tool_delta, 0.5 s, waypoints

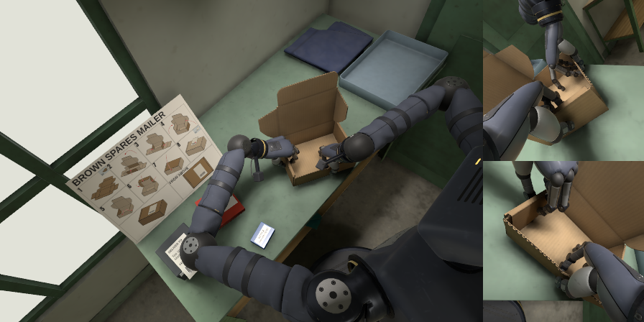R 176 883 456, 9 97 -21, -39 23 89, 36, tips 16 41 123, 22 56 125, 4 128 120, -12 51 121, -28 50 109. L 36 868 492, 21 97 10, -94 23 -26, 8, tips 17 -30 124, 20 -51 120, 5 -55 72, -10 -44 56, -22 -41 51. Camera 1712, -12 86 50, 99 14 0

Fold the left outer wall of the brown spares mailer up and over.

R499500508504499500485t500513496i498491497m500492503r501498499l500500500 L499508519504504497520t499518500i506481505m500504502r500502504l501502502
